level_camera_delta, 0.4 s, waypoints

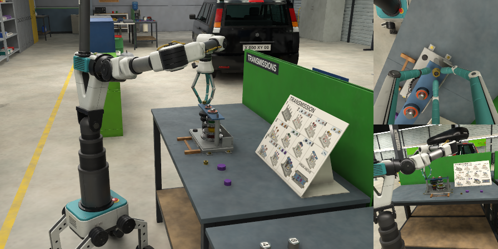R 89 487 1827, 0 100 0, 98 0 22, 28, tips 0 -20 200, 17 10 199, -18 10 199. Base. Camera 665, 0 32 95, 100 0 0

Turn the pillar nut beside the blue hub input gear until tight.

R500500500500441500491t500506500i500500500m506497500 B500500500
